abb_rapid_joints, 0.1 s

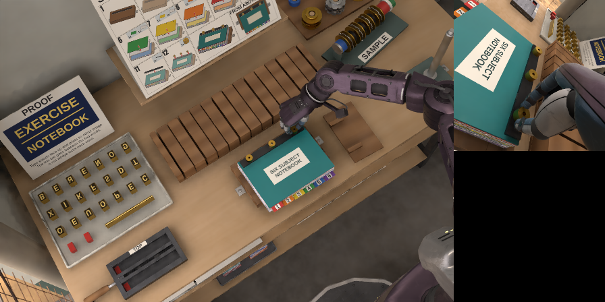R joints 75 43 -92 69 118 -52 -61, 561 -165 87, 0 2 -100, 30 95 2, 5, tips 11 26 105, 15 49 106, 6 38 59, -8 34 53, -18 33 47. Torso joints 688. Base. Camera 140 264 1413, 34 -18 -92, -64 -76 -9
MoveAbsJ [74.8,43.1,-91.5,69.2,117.7,-51.8,-61.2], vmax, fine, tool0;
g_MoveTo 5.4;
Set_thumb [10.8,25.7,104.9];
Set_index [14.6,49.3,105.9];
Set_middle [5.8,38.1,58.8];
Set_ring [-8.3,33.8,52.8];
Set_little [-18.2,33.3,47.3];
Set_torso [688.5];
Set_base [0.0,0.0,0.0];

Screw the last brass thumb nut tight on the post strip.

g_MoveTo 6.9;
Set_thumb [13.2,22.2,104.9];
Set_index [12.7,52.8,105.9];
Set_ring [-8.4,33.8,52.4];
Set_little [-18.0,33.3,47.3];
Set_base [0.1,0.2,0.0];
